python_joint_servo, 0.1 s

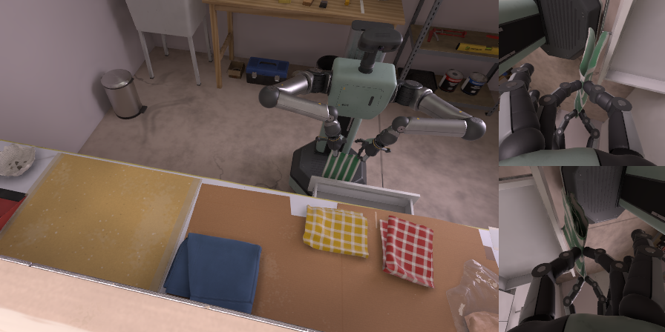R joints 109 38 -102 137 -59 20 16, 309 -51 719, -23 30 -93, -97 2 24, 0, tips 0 -10 143, 23 80 145, 0 8 145, -23 77 145. L joints 104 42 -96 137 -65 21 11, 312 67 720, -24 -29 -93, 97 -1 -24, 0, tips 0 11 144, 23 -78 145, 0 -7 147, -23 -78 145. Torso joints 454. Base. Camera 1448 -295 1979, -60 -12 -79, -21 98 1
right.servo_j([1.894, 0.670, -1.781, 2.385, -1.030, 0.343, 0.277])
right.gripper.move(0.000)
right.move_thumb(0.000, -0.010, 0.143)
right.move_index(0.023, 0.080, 0.145)
right.move_middle(0.000, 0.008, 0.145)
right.move_ring(-0.023, 0.077, 0.145)
left.servo_j([1.810, 0.725, -1.681, 2.383, -1.136, 0.359, 0.199])
left.gripper.move(0.000)
left.move_thumb(0.000, 0.011, 0.144)
left.move_index(0.023, -0.078, 0.145)
left.move_middle(0.000, -0.007, 0.147)
left.move_ring(-0.023, -0.078, 0.145)
torso.move(0.454)
base.move(0.000, 0.000, 0.000)

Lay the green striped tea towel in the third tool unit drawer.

right.servo_j([1.890, 0.656, -1.791, 2.340, -1.044, 0.346, 0.241])
right.move_thumb(0.000, 0.010, 0.133)
right.move_middle(0.000, -0.022, 0.125)
right.move_ring(-0.023, 0.078, 0.145)
left.servo_j([1.807, 0.711, -1.691, 2.338, -1.149, 0.356, 0.161])
left.move_thumb(0.000, -0.013, 0.132)
left.move_index(0.023, -0.077, 0.145)
left.move_middle(0.000, 0.027, 0.123)
